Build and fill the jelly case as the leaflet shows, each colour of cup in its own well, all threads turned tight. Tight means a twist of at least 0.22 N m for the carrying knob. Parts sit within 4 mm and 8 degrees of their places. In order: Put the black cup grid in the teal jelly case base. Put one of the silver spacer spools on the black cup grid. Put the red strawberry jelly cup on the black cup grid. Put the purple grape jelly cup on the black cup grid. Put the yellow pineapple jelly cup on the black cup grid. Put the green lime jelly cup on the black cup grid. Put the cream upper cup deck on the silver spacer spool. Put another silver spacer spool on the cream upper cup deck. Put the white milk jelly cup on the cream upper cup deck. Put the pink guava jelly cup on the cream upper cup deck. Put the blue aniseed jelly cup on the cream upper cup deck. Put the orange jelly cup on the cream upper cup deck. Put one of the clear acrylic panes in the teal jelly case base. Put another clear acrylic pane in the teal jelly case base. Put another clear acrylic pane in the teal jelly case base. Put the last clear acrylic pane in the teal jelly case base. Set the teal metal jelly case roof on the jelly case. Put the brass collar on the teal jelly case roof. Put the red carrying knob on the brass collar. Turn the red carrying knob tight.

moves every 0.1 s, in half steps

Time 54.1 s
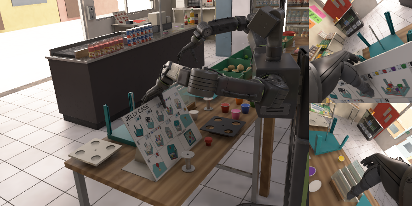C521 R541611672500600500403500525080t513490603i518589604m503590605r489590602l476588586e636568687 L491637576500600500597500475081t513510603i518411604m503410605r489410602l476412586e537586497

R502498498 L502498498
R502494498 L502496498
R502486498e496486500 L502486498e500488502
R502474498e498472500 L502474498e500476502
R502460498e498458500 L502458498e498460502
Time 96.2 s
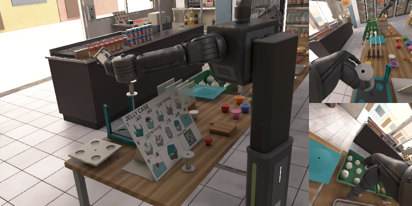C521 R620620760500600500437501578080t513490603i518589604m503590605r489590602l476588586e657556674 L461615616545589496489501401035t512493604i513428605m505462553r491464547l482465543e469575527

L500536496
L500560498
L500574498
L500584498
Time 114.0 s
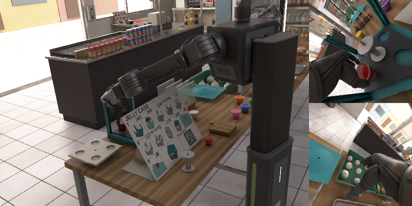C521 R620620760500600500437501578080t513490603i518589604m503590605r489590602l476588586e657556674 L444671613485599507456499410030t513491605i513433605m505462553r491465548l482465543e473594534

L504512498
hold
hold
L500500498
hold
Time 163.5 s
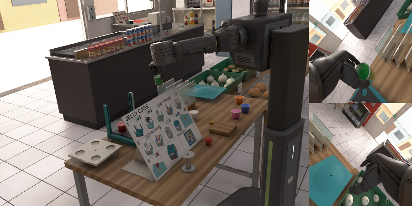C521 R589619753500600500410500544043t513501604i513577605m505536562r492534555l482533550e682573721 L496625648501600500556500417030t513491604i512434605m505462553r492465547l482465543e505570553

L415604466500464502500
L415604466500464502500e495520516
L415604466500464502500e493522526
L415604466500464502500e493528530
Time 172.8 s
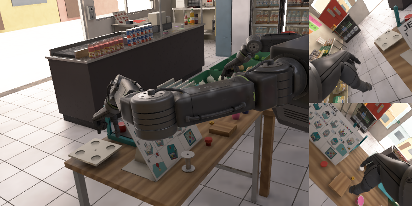C521 R584619594500600500412500548043t513501604i513577605m505536562r492534555l482533550e675573558 L450619480499600501588501453043t513499604i512423606m505463562r492466555l482467550e493568396

B481566470
B482565471
B482563472
B483559474
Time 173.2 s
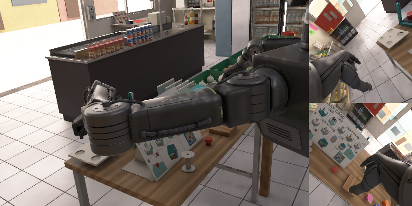C521 R579619573500600500417500555043t513501604i513577605m505536562r492534555l482533550e667573530 L436619472499600501583501445043t513499604i512423606m505463562r492466555l482467550e471568385

B484556475
B485553476
B486549478
B487544480
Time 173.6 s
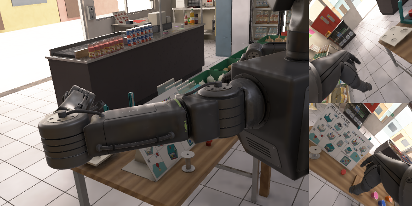C521 R574619556500600500421500561043t513501604i513577605m505536562r492534555l482533550e658573507 L423619466499600501579501439043t513499604i512423606m505463562r492466555l482467550e453568376

B489539482
B490534485
B491529488
B493523490
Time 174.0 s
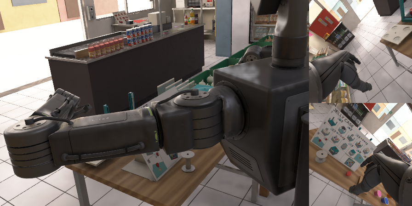C521 R570619546500600500424500565043t513501604i513577605m505536562r492534555l482533550e652573492 L415619463499600501576501435043t513499604i512423606m505463562r492466555l482467550e440568372

B495517492
B496512494
hold
B500503498
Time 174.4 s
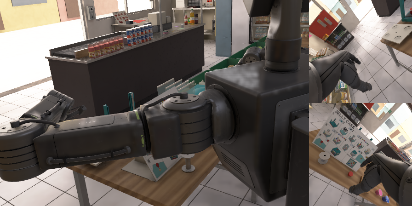C521 R568619542500600500425500566043t513501604i513577605m505536562r492534555l482533550e649573487 L412619462500600501575501434043t513499604i512423606m505463562r492466555l482467550e435568370

B501505497
B501510493
B501515489
B502521485
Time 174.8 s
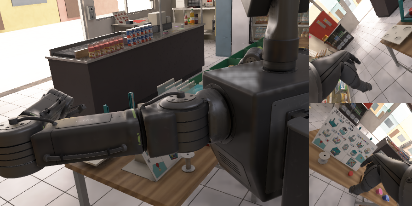C521 R569619541500600500426500568043t513501604i513577605m505536562r492534555l482533550e648573484 L411619464499600501574501433043t513499604i512423606m505463562r492466555l482467550e432568371

B503526481
B503530478
B503534475
B504538472
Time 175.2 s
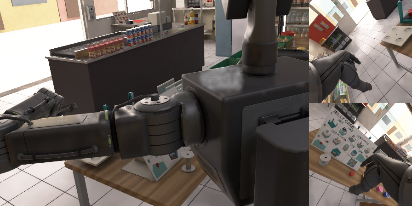C521 R566619537500600500431500572043t513501604i513577605m505536562r492534555l482533550e642573475 L403619470499600501569501428043t513499604i512423606m505463562r492466555l482467550e419568376

B505542469
B505546466
B506549463
B506553461
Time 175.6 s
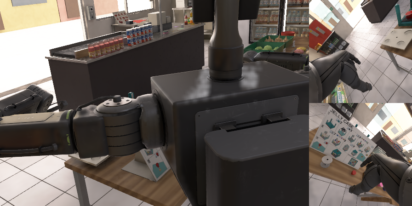C521 R563619530500600500439500579043t513501604i513577605m505536562r492534555l482533550e631573461 L394619481499600501562501421043t513499604i512423606m505463562r492466555l482467550e400568386

B507556459
B507559457
B508561455
B508563454
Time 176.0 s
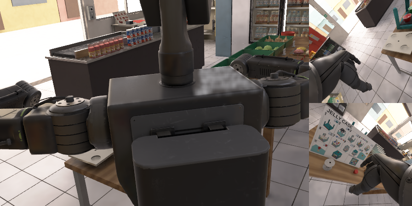C521 R557619523500600500449500586043t513501604i513577605m505536562r492534555l482533550e616573446 L383619496500600501551501414043t513499604i512423606m505463562r492466555l482467550e376568401

B508565452
B508566451
B509567450
B509568450
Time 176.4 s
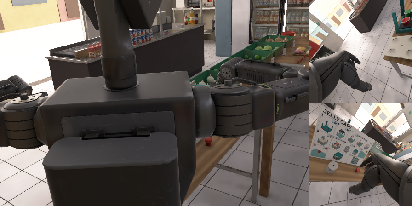C521 R549619516500600500463500593043t513501604i513577605m505536562r492534555l482533550e596573430 L373619514500600501538501407043t513499604i512423606m505463562r492466555l482467550e353568422

B509569449
B508568449
B508568450
B509568451
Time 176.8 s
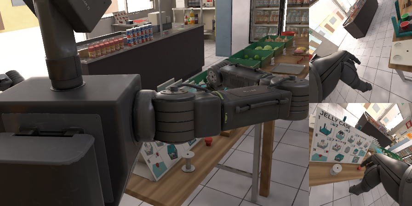C521 R540619509500600500477500597043t513501604i513577605m505536562r492534555l482533550e574573417 L366619535500600501523501403043t513499604i512423606m505463562r492466555l482467550e332568447

B509567451
B508565452
B508563453
B508561455
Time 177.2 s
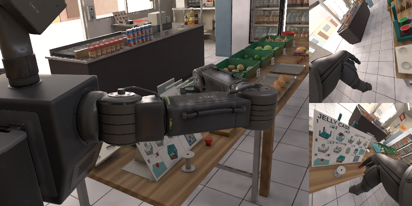C521 R530619505500600500492500600043t513501604i513577605m505536562r492534555l482533550e551573409 L362619556500600501508501400043t513499604i512423606m505463562r492466555l482467550e316568473

B507559456
B506556458
B506553461
B506550464
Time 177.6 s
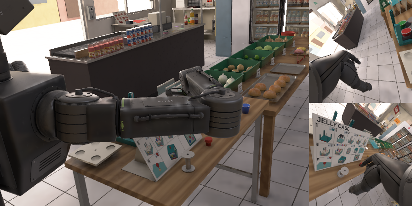C521 R522619502500600500505500600043t513501604i513577605m505536562r492534555l482533550e530573404 L362619573500600501496501400043t513499604i512423606m505463562r492466555l482467550e305568498

B506546466
B505542468
B504538471
B503535475
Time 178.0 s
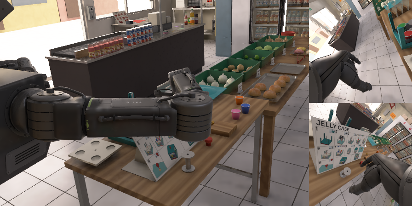C521 R516619501500600500514500599043t513501604i513577605m505536562r492534555l482533550e514573402 L363620587501600501486501401043t513499604i512423606m505463562r492466555l482467550e299568517

B503530478
B503525481
B502521485
B501516489
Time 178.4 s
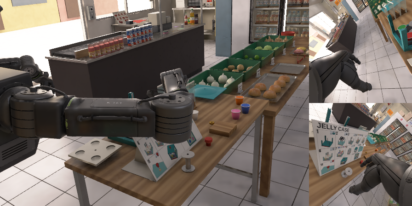C521 R511619500500600500520500598043t513501604i513577605m505536562r492534555l482533550e504573402 L364619596501600501480501402043t513499604i512423606m505463562r492466555l482467550e296568529

B501511492
B501506495
hold
hold
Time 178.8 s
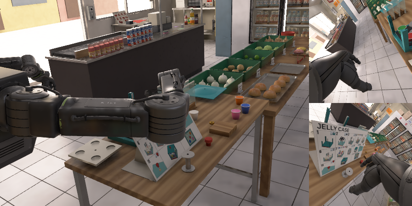C521 R510619500500600500522500598043t513501604i513577605m505536562r492534555l482533550e501573402 L365619598501600501479501402043t513499604i512423606m505463562r492466555l482467550e296568533

hold
hold
hold
hold
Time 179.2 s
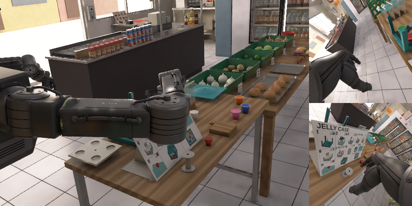C521 R511619500500600500522500598043t513501604i513577605m505536562r492534555l482533550e501573402 L365619598501600501479501402043t513499604i512423606m505463562r492466555l482467550e296568533

B500502498
B499506494
B498511489
B497516485
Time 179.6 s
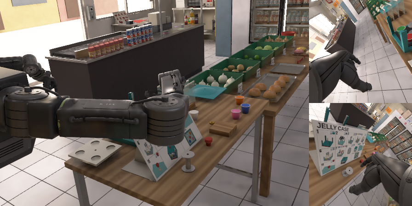C521 R510619498500600500523500597043t513501604i513577605m505536562r492534555l482533550e499573401 L366619599500600501477501403043t513499604i512423606m505463562r492466555l482467550e295568535

B496520480
B495525476
B495529471
B495534467
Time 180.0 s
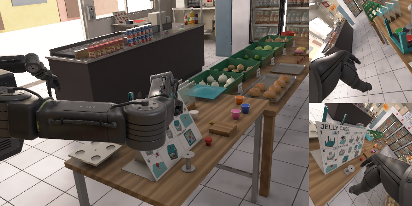C521 R505619493500600500530500595043t513501604i513577605m505536562r492534555l482533550e487573397 L369619604501600501470501405043t513499604i512423606m505463562r492466555l482467550e294568545

B494538463
B493541459
B493545455
B492549452
